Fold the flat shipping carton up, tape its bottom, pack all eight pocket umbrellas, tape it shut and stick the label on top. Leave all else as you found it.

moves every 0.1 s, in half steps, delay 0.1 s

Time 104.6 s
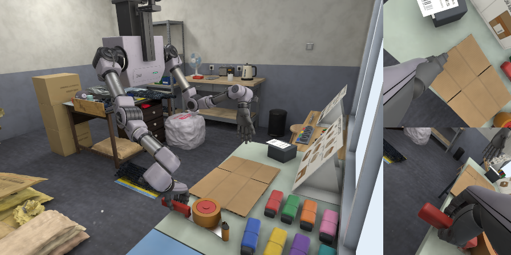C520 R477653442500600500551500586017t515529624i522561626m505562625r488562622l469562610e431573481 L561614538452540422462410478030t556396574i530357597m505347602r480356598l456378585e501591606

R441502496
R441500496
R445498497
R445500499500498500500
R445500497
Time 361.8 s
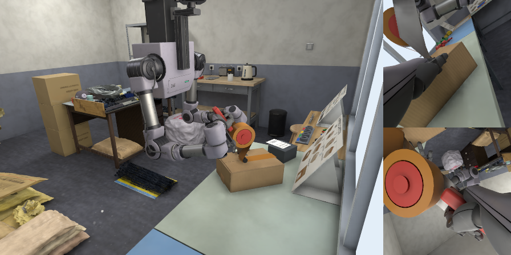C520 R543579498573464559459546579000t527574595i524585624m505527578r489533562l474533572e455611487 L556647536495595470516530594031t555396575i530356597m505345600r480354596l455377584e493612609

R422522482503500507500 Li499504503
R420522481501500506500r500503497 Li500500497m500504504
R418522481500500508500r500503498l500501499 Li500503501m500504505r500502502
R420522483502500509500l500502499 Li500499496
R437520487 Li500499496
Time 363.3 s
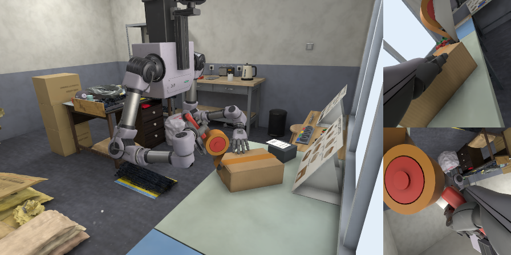C520 R515583492572461558460545580000t528576593i524587624m505528578r489534563l474536570e420606476 L555647536496595470515530594030t555396575i530356596m505345601r480355598l455377584e492612609

R458504486506498477500 Li500501501r500503503
R460504488506498475500 Lr501506505
R459510492506498475500 Lr500503502
R460514495506500477500 Li500501502m500508508r500502502
R464520498505500481500 Lr500502503
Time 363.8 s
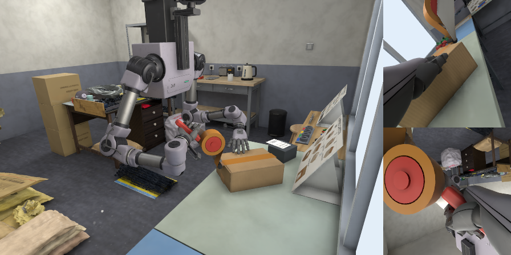C520 R505584489561445557468549581000t528576593i524587624m505528578r489534563l474536570e411602476 L555646536496595470516531594030t555396575i530356596m505346601r480356598l455377584e492612609

R471528499504500484500 Lr500502503
R480534499503500486500 Li500503503m500509509
R486538499503500488500 Li499504504
R499532498503500486500 Li500503503
R511526498502500484500 Li500502501m500509510
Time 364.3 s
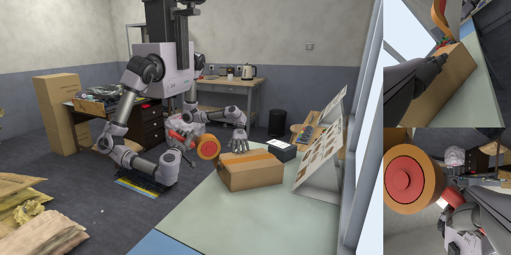C520 R498591488553435554475549583000t528576593i524587624m505528578r489534563l474536570e408602480 L555646536496595470515531594030t555396575i530357597m505346601r480355598l455377584e492612609

R522520501 Lm500509510
R524514504 Li500502502r500502502
R518506504r500502495 Li500501502
R510498502501500494500l500501499
Rr500501493l500502499 Li500502503
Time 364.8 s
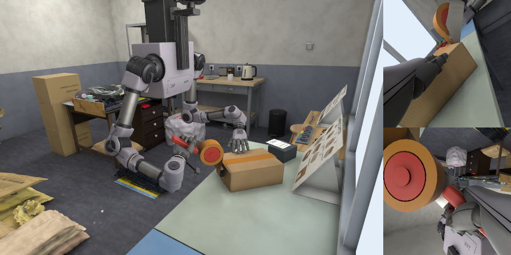C520 R501597488551433554477550584000t528576592i524588624m505528579r489534564l474536570e415605483 L555646536496595470515531594030t555396575i530357596m505346601r480355598l455377584e492612609

Rr500500491 Lm500510510
R505494503
R519490507498500500500l500501499 Li500502502
R535484510496500509500 Li500501501m500510510
R541482510497500514500
R540480512497500512500 Li500502502
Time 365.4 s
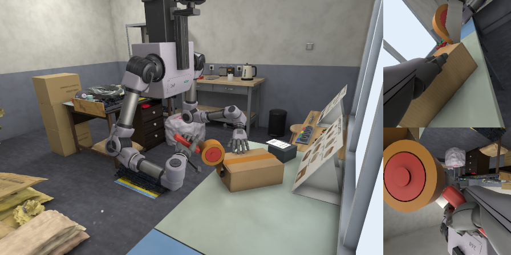C520 R504596489555438555473550583000t528576592i524588624m505528579r489533564l473538569e416606482 L555646536495595469515531594030t555396575i530357597m505346601r480355598l455377584e492612609

R542480512497500512500
R544480512497500514500
R542482512495500513500 Lm500511510
R537482511495500511500
R509486506499500506500
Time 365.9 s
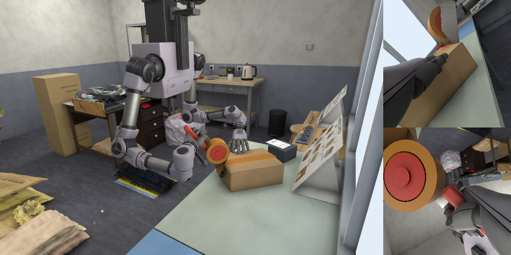C520 R515593491566453558463547580000t528576592i524588624m505528579r489533564l473538569e422608481 L555646536496595469515531594030t555396575i530357597m505346602r480356598l455377584e492612609

R478490499500500500500 Lm500511511
R456492496500500500500 Lm500512512
R454496495
R469496499
Lm500511512r500502501
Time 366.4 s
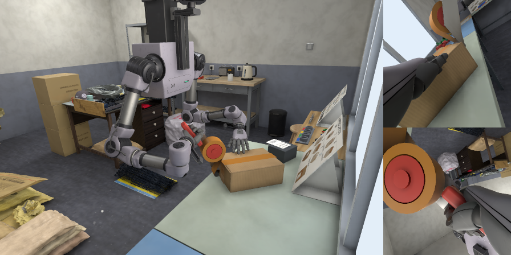C520 R509591491569458559460546579000t528576592i524588624m505528579r489533563l473538568e415604477 L555646536496595469515531594030t555396575i530357597m505347601r480356598l455377584e492612609

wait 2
Lm500510510r501503503
Lr500502502
hold
R498500501 Lm500511510
Lm500511511
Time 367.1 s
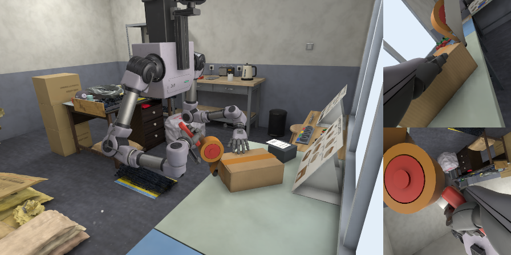C520 R508590491569457559461546580000t528576592i524588624m505528579r489533563l473538568e413603477 L555646536496595469516531594030t555396575i530357597m505346602r480356597l455377584e492612609

R498500501500500502500 Lr500501502
R500498500 Lm500511511
Lm500512511
R492498490495498495500 L497488503
R478498472487496487500 L499446504508498500500
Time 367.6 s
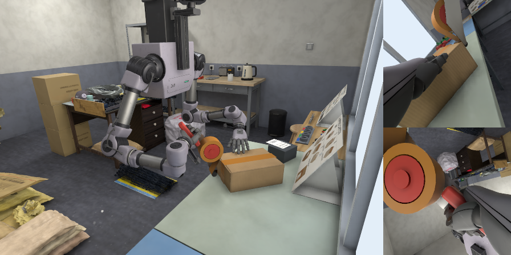C520 R508591491569458559460545580000t528576592i524588624m505528579r489533563l473538568e413603477 L555646536496595469515531594030t555396575i530357597m505346602r480356598l455377584e492612609

R467500455478494480500 L512416509m500510510r500499500
R463508446472496479500 L535410517i500499499m500498499r500498499
R466518451468498478500 L539436519502500500500m500492493
R466528459464500479500 L522468513m500491491r500500499
R464538463461502481500 L503492503i500499499m500493493
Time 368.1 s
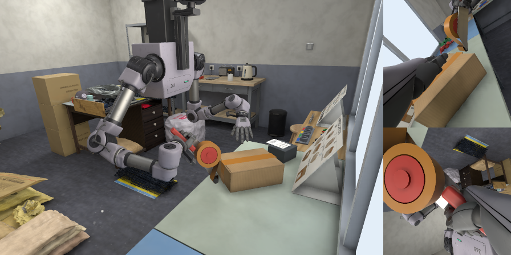C520 R500593480561461569466566567000t528576592i524588624m505528579r489533563l473538568e405592462 L561629540496596473514528595026t555396575i530358598m505354609r480355598l455377584e502612614

R463548465459502482500 Lm500496496
R466556469455500481500 Lr500501500
R467562474455498483500 Lr500501500
R465566473454496485500 Lr500497496
R463570473452494485500
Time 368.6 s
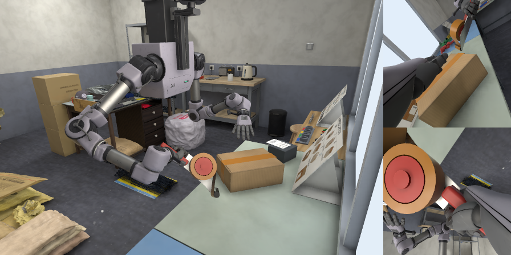C520 R490607472556480581480591537000t528576592i524588624m505528579r489533563l473538568e394573450 L561628540496596473514528595030t555396575i530357597m505346602r480360604l455377584e503611616

R463572473452494485500
R462576470452494487500
R460576468451494489500
R460574462451494489500
R461572456453496489500
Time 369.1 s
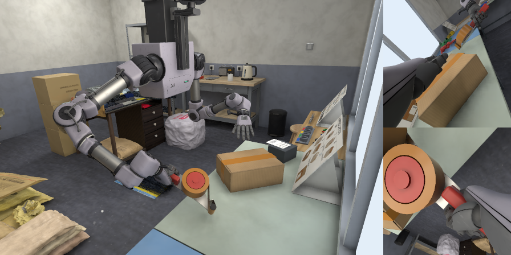C520 R480628465550509586491599495000t528576592i524588624m505528579r489533563l473538568e389560445 L561628540496596473514528595030t555396575i530357597m505346602r480359602l455377584e503611616

R461572448453498491500
R464566444456504494500
R470554446462508495500
R481554459474510496500
R492562480486506497500
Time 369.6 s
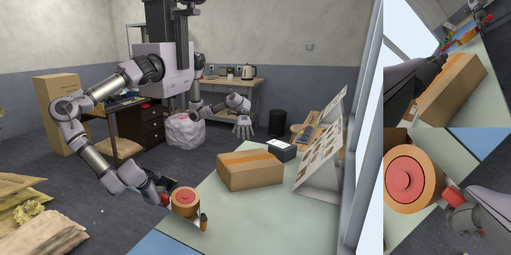C520 R470647451551537577497591458000t528576592i524588624m505528579r489533562l473538568e386555445 L561628540496596473514528595030t555396575i530357597m505346602r480359602l455377584e503611616

R500562498
R503548503
R500530500r500503497
R498514500l500501499
hold
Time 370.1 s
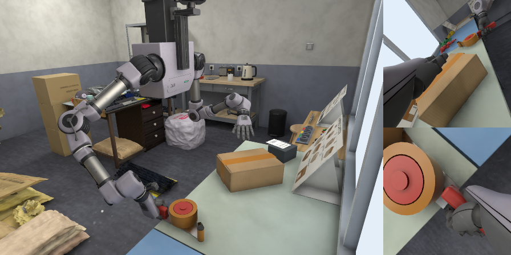C520 R469660448555541573499587451000t528576593i524586624m505528578r489534563l473539569e386570457 L561628540496596473514528595030t555396575i530357597m505346602r480359602l455377584e503611615

Rl500502499
Rr500502494
R497508503509500504500t501506494i500498500m500499499r500501497
Rt500499500i500501500m500500499r500499500l500499500
Rm500501500r500500501
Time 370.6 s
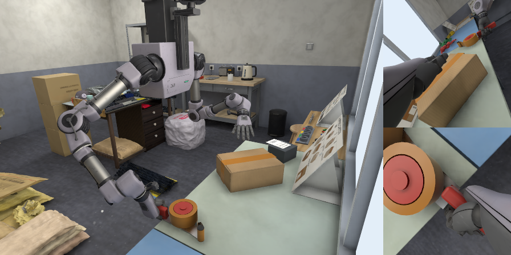C520 R469660448554543572498587450000t528576593i524586624m505528578r489534564l473541568e386570457 L561628540496596473514528595030t555396575i530357597m505346602r480359602l455377584e503611615

Rt500501499r500501500l500500501
Rt500502499i500501500m500501501
Rt500500501i500502500m500502504r500501503l500500503
Rt494473521i500505501m500517528r500512536l499508527
Rt490457526i501508501m500544542r498536552l493535539
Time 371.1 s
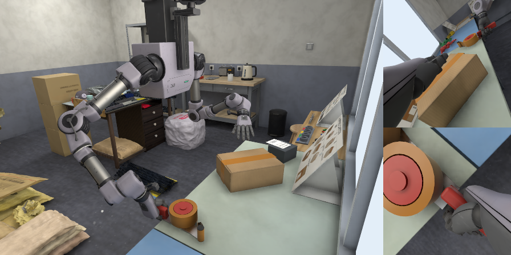C520 R469660448554543573497587451000t527570596i524588624m505529580r489534566l473540570e386571457 L561628540496596473514528595030t555396575i530357597m505346602r480359602l455377584e503611615

R501504504t486440522i501507501m500549537r497541545l492543532
Rt486441507i500501500m500534518l495526513
Rt492465501i500497500r499515505l498509501
Rt500498500i500496500r499507502l500502500
Rt504514501i500497500m500501501r500505502
